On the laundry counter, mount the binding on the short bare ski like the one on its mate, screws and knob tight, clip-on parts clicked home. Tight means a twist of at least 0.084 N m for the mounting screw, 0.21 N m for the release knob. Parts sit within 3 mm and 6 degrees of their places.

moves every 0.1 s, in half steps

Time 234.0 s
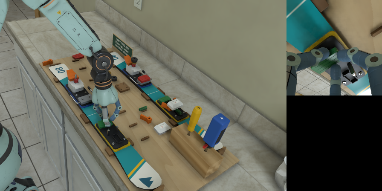C538 R489671426517598491586481452020t500482646i511507643m482513646e421548417

R500500500499500501500
R499500499496502501500t500502499i502500501m504495498
R499502499494504503500i503501501m503495498
R500508500m504495498
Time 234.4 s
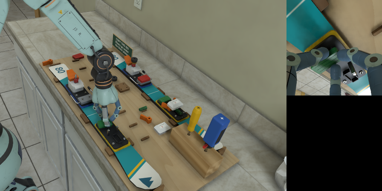C538 R489671426516598488585481451020t500482646i512507644m482513646e421548418

R499516499t500503499i501500500m505494497
R499518499t500504498i501499500m507494496
R499520499t500505498i501498501m508494496
R499522499t500505498i499497501m509493496
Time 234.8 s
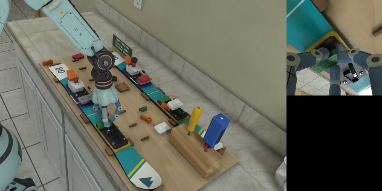C538 R489672426516598488585480451020t500482645i510508641m481513646e422548418

R499522499t500506498i498497501m511492495
R499524499
hold
hold
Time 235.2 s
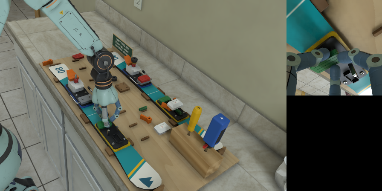C538 R489672426516598488585480451020t500483645i510509641m481513646e422548418

R499508499
R499498499
R500496497
hold
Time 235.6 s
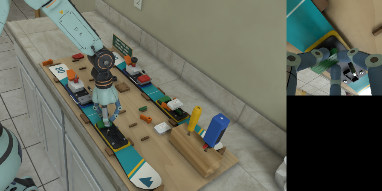C538 R489672426515598488585481451019t500483645i511508643m482514646e421548418

Rt500503499i501499500m506493497
hold
R501496501
R507480507
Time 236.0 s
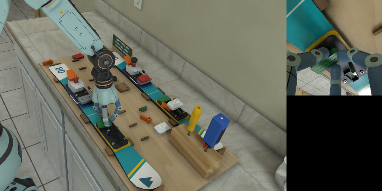C538 R489671426515598488585481451020t500482646i511507643m482514646e421548418

R520466517500500497500t500502499i502501501m504494498
R547474538503502494500t500501499i503501501m503495498
R573494560506502492500
R583522567504502490500t500502499m504496498
